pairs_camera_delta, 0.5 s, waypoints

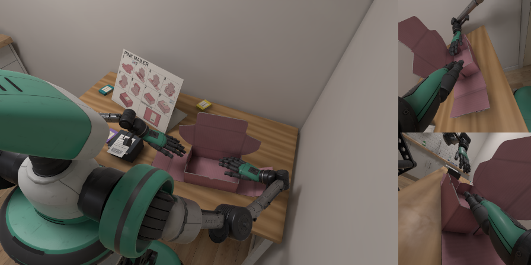R 155 215 1068, -47 50 73, -69 -72 4, 30, tips 57 104 74, 27 144 97, 4 153 102, -17 145 97, -40 124 83. L -170 103 1026, -1 73 69, -100 -2 1, 28, tips 52 -105 75, 27 -143 97, 4 -153 102, -17 -145 97, -40 -124 84. Base. Camera 937, 6 -67 -74

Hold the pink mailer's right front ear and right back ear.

R: position x=-2 y=+9 z=+8 rotation rx=-1.0 ry=-0.4 rz=+0.4 grip=-1 thumb thumb_x=-3 thumb_y=+0 thumb_z=+1 index index_x=+0 index_y=+0 index_z=+0 middle middle_x=+0 middle_y=+0 middle_z=+1 ring ring_x=+0 ring_y=+0 ring_z=+0 little little_x=+0 little_y=-3 little_z=+4 | L: position x=-101 y=-41 z=-17 rotation rx=+4.9 ry=-15.7 rz=+13.8 grip=+1 thumb thumb_x=+3 thumb_y=+1 thumb_z=+0 index index_x=+0 index_y=+0 index_z=+0 middle middle_x=+0 middle_y=+0 middle_z=+1 ring ring_x=+0 ring_y=+1 ring_z=+1 little little_x=+0 little_y=+1 little_z=+1 | base forward=+0 left=+0 turn_left=+0.0
